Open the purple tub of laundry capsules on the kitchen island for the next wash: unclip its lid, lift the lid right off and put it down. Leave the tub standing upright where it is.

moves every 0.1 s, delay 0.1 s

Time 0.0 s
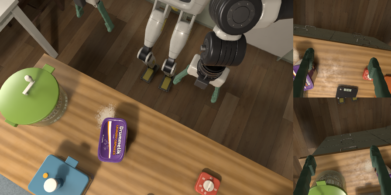C573 R453659377500600500588500453124e396577422 L544657308500600500589500454124e613574328

hold
R501503497500503498500e497501502 L497501498e497497501
R502507491499507494500e493503506 L492503494499499500500e492493503
R504515481497514488500e485512509 L482507488498497501500e483494501
R507523471496522482500e473530508 L473510482497495501500e475499495
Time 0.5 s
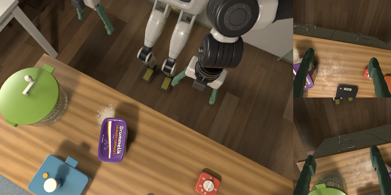C573 R454661375506600499584494447124e395577423 L542657306500600499589500455124e611573329

R507528464495526477500e465546507 L467513478497494501500e469503491
R508529461494528475500 L463514476496495501500
R509529460494530475500 L463515477496495501500
R509529461494530475500 L464515479496494502500
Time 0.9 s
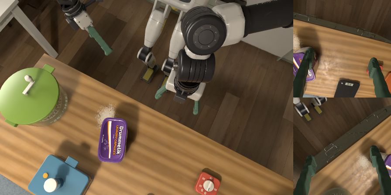C573 R458675357538591482545465418124e379601427 L525664295499600494593498463124e594574324

R509528461494530475500 L464515480495494502500
R508528460494531474500 L463516481495494502500
R507528459493531474500 L462517482496494502500
R506529459493530475500e491557512 L462517483496495501500
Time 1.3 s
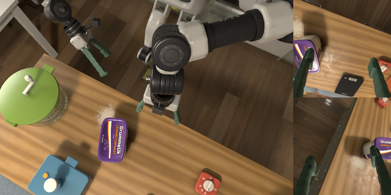C573 R461686342553574458496453412124e372620430 L511670287498599489596499471124e582578321

R506528460493530475500 L462518485496495501500
R506527460494530475500 L463519487495494502500
R505528461494530475500 L463520490495494502500
R505527461494530476500 L463519492496495502500
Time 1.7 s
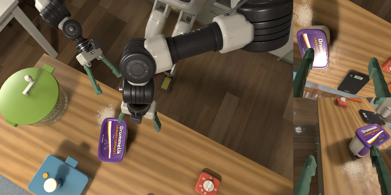C573 R464698324551550430443458429124e371644432 L494678281498599483598498480124e564585320

R504527463494530476500 L463521494496495501500
R503527463494530476500e534571489 L462522497495494501500e464528503
R502527466494528478500e541567486 L464521500496495502500e468533502
R503524470495525481500e545559486 L470520502497495502500e472531503
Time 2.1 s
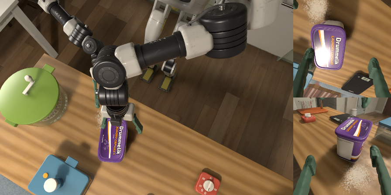C573 R466712306527528408406485468124e386679427 L476689279498597477599499489124e544599322

R502519477496520485500e541545489 L478515504497496501500e479523504
R501512486497513490500 L486510504e487514503
R501506493498508495500 L492505503498499500500e494508501
R501502497
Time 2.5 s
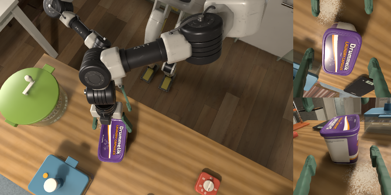C573 R467717299512522403401499488124e397691424 L469693280498597475600500493124e537606324

R500501499499501499500
L500499499500500501500
hold
hold
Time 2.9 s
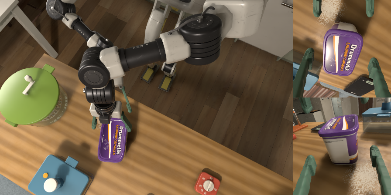C573 R467718299510521403401500490124e399694423 L469694280498597474600500493124e537606324

R502501489 L499507498
R502503477 L499514495
R502506466 L499521493
R503508460 L499524492
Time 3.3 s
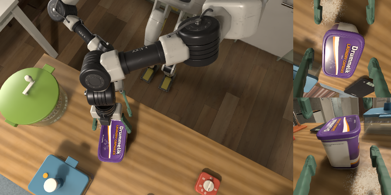C573 R467719292510521403401500490124e401694420 L469697279498597474600500493124e536609323

R504507463 L499523494
R503505471 L500517495
R502504482 L500511497
R501502490 L500506499
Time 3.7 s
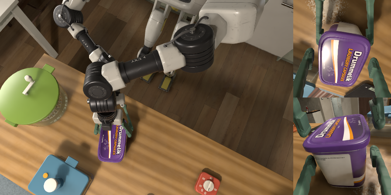C573 R469722277510521403401500490124e411693410 L468707276498597474600500493124e535616322

R500501496
L500500499
R500500500 L500500499
R500500500500500500470 L500500500500500500471
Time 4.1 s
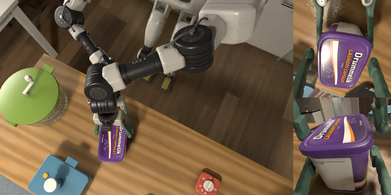C573 R469722276510521403401500490124e411693409 L468707276498597474600500493124e535616322

R500500499
L500500500
hold
hold
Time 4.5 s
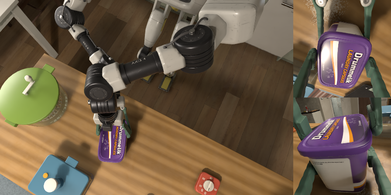C573 R469722275510521403401500490106e411693409 L468708276498597474600500493112e535616322

hold
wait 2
L499498500
L499494500
L499489500
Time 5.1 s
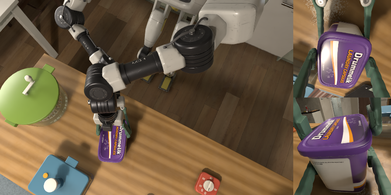C573 R469722275510521403401500490105e411693409 L469708276498597474600500493111e535616322

L499486500
L501484500
R500500500500500500519 L501482500
L501484500
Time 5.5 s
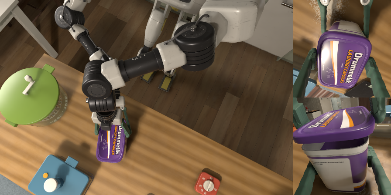C573 R469722275510521403401500490105e411693409 L468701276498597474600500493111e535612323

R500500500 L500488500e499491503
Le498492503
hold
L499500500
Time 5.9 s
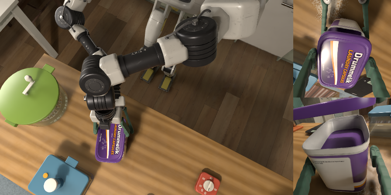C573 R469722276510521403401500490124e412693409 L468696276498597474600500493111e535609324

hold
hold
hold
hold
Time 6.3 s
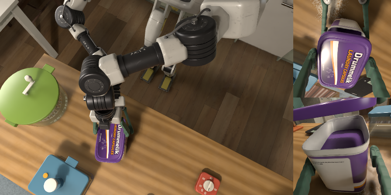C573 R469722275510521403401500490124e412692409 L468697276498597474600500493111e535609324

R499498507 L509500498500501500500
R499497515 L521500494
R498494526 L536500489500504500500
R497490535 L549500486500507500500
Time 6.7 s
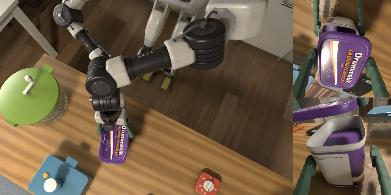C573 R469721280510521403401500490124e410692411 L474697274498596474600500491111e540608321

R497487540 L555502485501510500500
R497485541 L555507485501511500500e562496480
R496483538 L551517486501509500500
R496480533e481495516 L546527487501506500500
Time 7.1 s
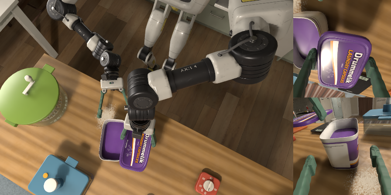C573 R467714300510521403401500490124e398693424 L500700267493596475597500475111e572607309

R498481521 L532541490501503499500
R499487511 L519550494500501499500e512526491
R499493504e498498502 L509550497e504525495
L504544499
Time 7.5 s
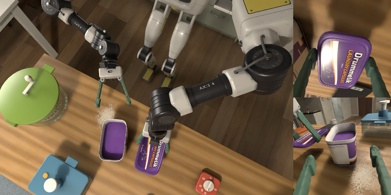C573 R466709306510521403401500490124e394691426 L511718264494597476596499473111e579614306

L500533499
L501530501e502528497
L500517500e504519498
L501511500500500500514
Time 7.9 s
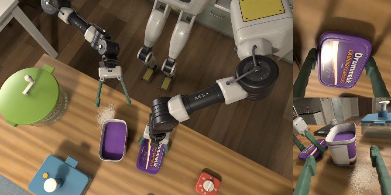C573 R466708306510521403401500490124e394691426 L511732264493597475596500473111e579625305

L500505500
hold
hold
hold
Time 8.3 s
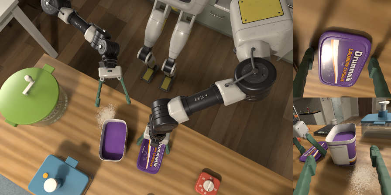C573 R466708306510521403401500490124e394691426 L511734264493597475596500473124e579628304

hold
L500492500
L500481500
L500466500
L500454500e505473503
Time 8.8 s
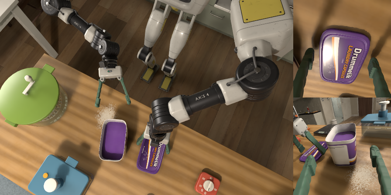C573 R466708306510521403401500490124e394691426 L511730264493597475596500473124e580626304

L499448501e505469505
L499449500e502470504
L501461500e502477504
L500472500
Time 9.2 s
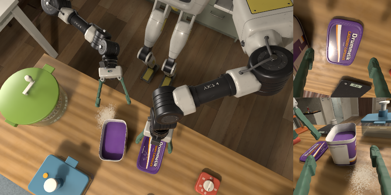C573 R466708306510521403401500490124e394691426 L511709264493597475596500472124e582614306

L500488501
hold
hold
hold
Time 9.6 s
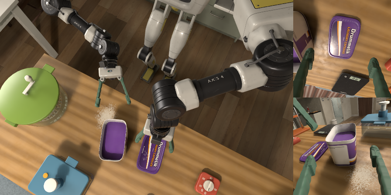C573 R466708306510521403401500490124e394691426 L511701265493597475596500473124e582610307

hold
hold
hold
hold
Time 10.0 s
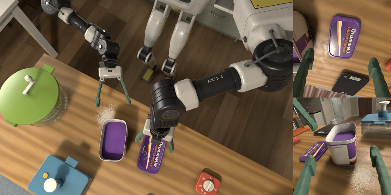C573 R466708306510521403401500490124e394691426 L511701265493597475596500473124e582610307

hold
hold
hold
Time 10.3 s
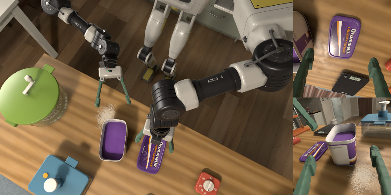C573 R466708306510521403401500490124e394691426 L511701265493597475596500473124e582610307

hold
hold
hold
hold
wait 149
done
